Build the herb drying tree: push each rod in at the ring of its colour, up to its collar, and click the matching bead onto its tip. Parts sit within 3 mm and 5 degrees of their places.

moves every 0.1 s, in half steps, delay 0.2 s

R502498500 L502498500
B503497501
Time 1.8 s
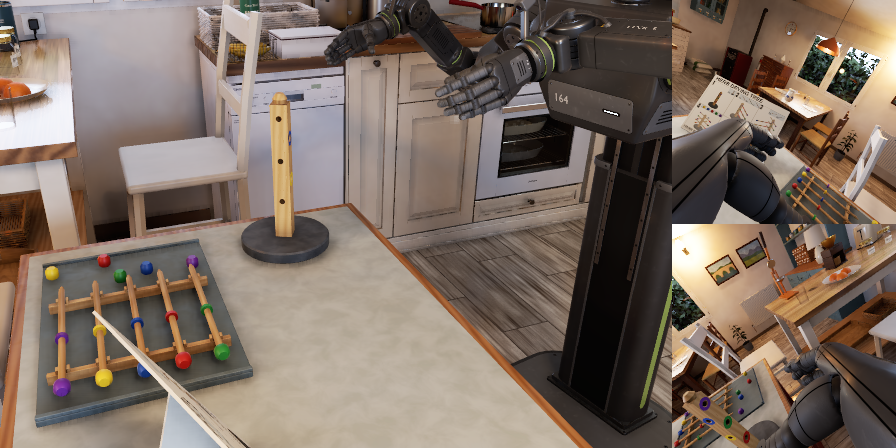C526 R510571604474539412406512533081t513490603i518589604m503590605r489590602l476588586e593598669 L543559480411540522526503597080t513510603i518411604m503411605r489410602l476412586e640543440

B511489505
R500500500 L500500500 B522479509
B533470513
B540463516
B544459517
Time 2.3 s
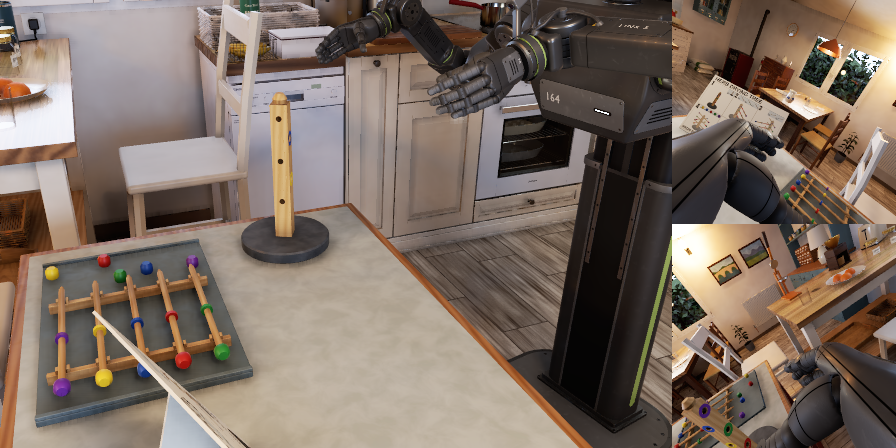C526 R500570603475539411406511531081t513490603i518589604m503590605r489590602l476588586e580598670 L535559480410540520523503597080t513510603i518411604m503411605r489410602l476412586e632543443

B544459517
B541463516
B535468514
B526476511
B515486506
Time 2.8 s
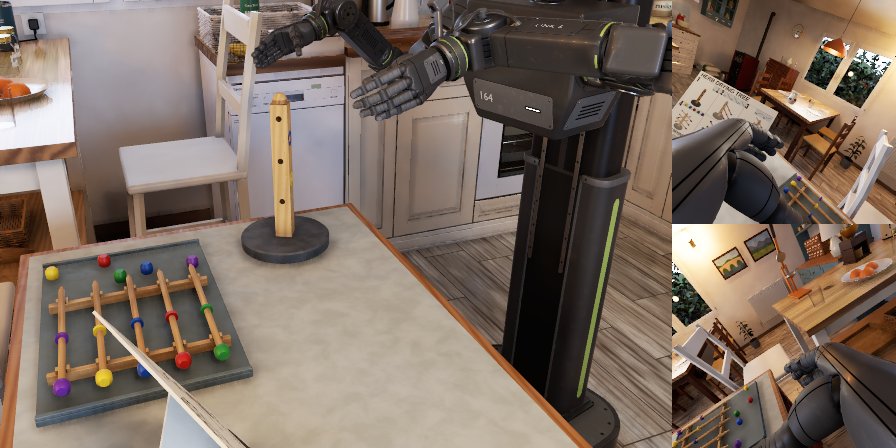C526 R467571600481539410404512525081t513490603i518589604m503590605r489590602l476588586e545598671 L509559479410540515517503598080t513510603i518411604m503411605r489410602l476412586e611543448

hold
hold
hold
hold
hold
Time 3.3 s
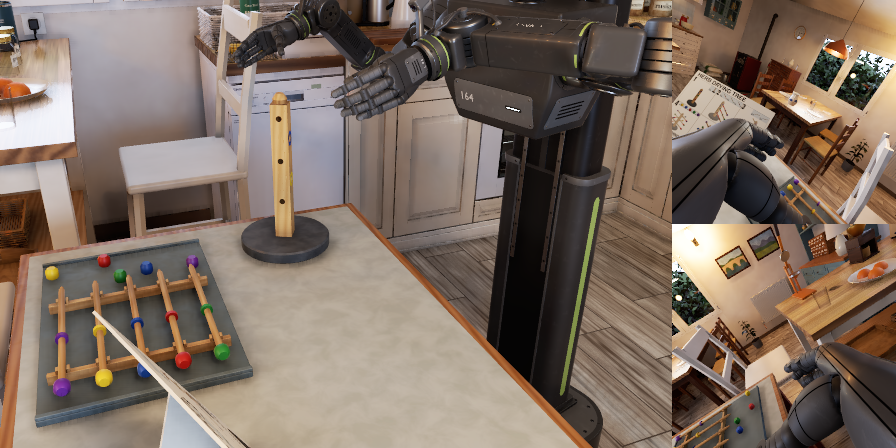C526 R463570599482539410404512524081t513490603i518589604m503590605r489590602l476588586e539598671 L507559479409540514516503599080t513510603i518411604m503411605r489410602l476412586e607543448

hold
hold
hold
hold
hold
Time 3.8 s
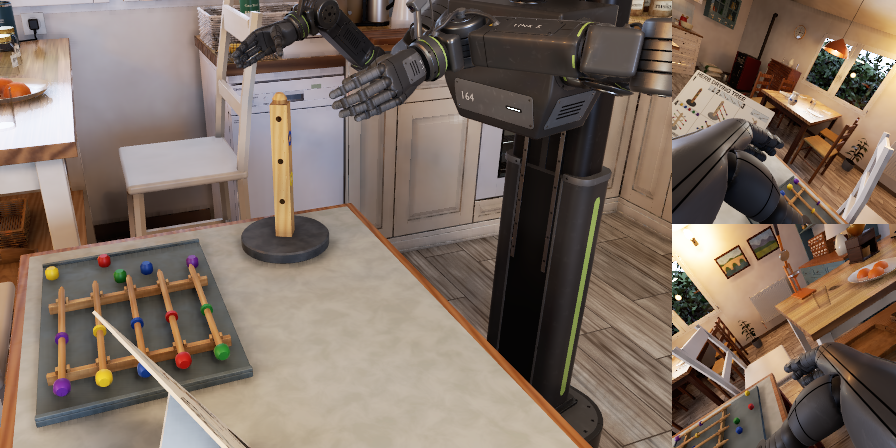C526 R462571599482539410404512524081t513490603i518589604m503590605r489590602l476588586e539598671 L506559479409540514516503599080t513510603i518411604m503411605r489410602l476412586e607543448

hold
R501506482502486504500t500505501i500495501m500495500r500495500l500497502 L515520483496504492500
R501510464506472506500t500510501i500490501m500489500r500489500l500492504 L527538465495508484500
R502514448508460510500t500511501i500488501m500488500r500488500l500491504 L536554451493512478500
R502514444510458510500t500511500i500490500m500489500r500489500l501491504 L538558449491514476500
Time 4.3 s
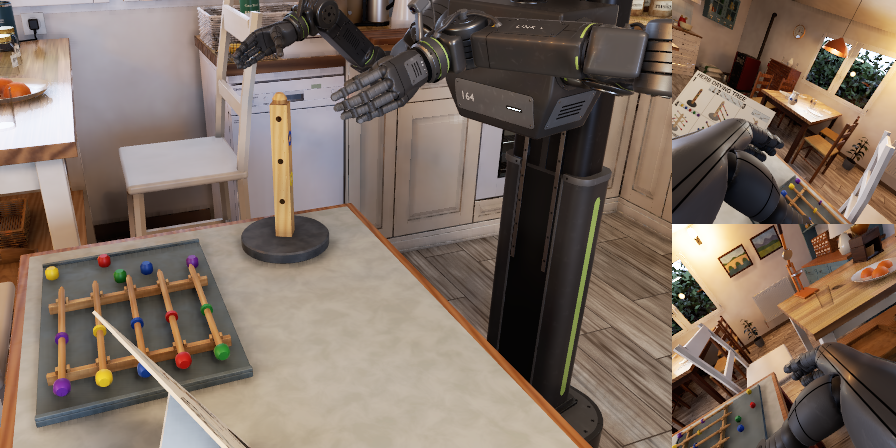C526 R462572597488540409402510518078t513494604i518584605m503585605r490585602l476585587e538598671 L508562476411544515518504598080t513510603i518411604m503411605r489410602l476412586e610544448

R502516446508458510500t500513501i500494501m500498500r500495500l500496502 L538558449491514474500
R502516448508458510500t500501500i500499500m500499500r500499500l500497501 L538558449491512474500e558510498
R502514448508456510500t500507500i500497500m500498500r500499500 L538556451491512476500
R502514448510456510500t501522496i500488499m500492499 L538558451491512476500
R502514448510458510500t500499500i500499500m500497500 L536558449491512476500
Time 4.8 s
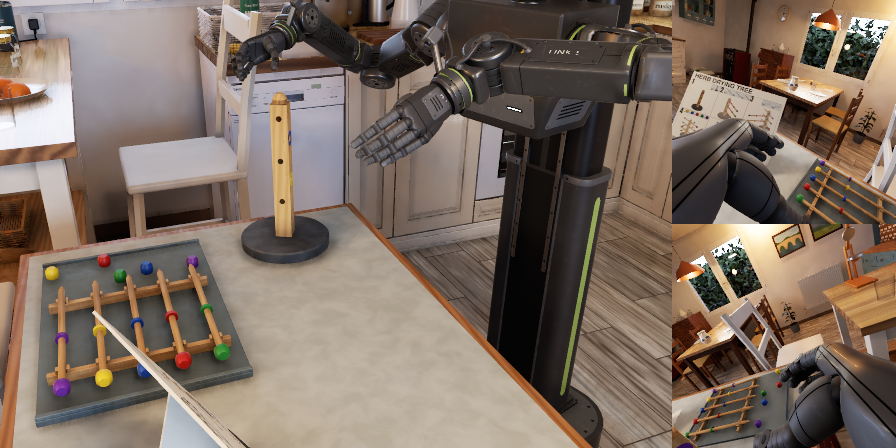C526 R463576584514545412401502485057t513506605i518574606m503576605r490576602l477576591e529592671 L516576465423561520529506596080t513510603i518411604m503411605r489410602l476412586e624548446

R504514448508458510500t500493500 L536558449491514474500
R504512450508458510500 L536558449491514474500
R504510450508458510500e442436488 L538558449491512474500
R506510450508458510500 L536558451491512476500
R508510446508456510500 L536558451491512476500
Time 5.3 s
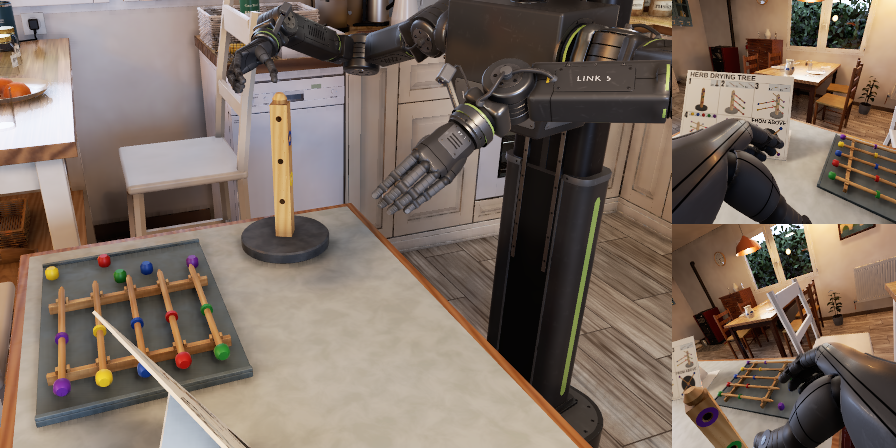C526 R464579573538553424411497454055t513506605i518573606m503573605r490575602l477576591e517583668 L524589454439576522540505592080t513510603i518411604m503411605r489410602l476412586e633552447

R508510450508458510500e441336480 L536558451491512476500
R504510458510460510500e443298462 L536558451491512474500
R499510462510464510500e446318440 L536560449491512474500
R504510450510460510500e441384420 L536558451491514476500
R508508442508458510500e441444418 L536560451491512476500
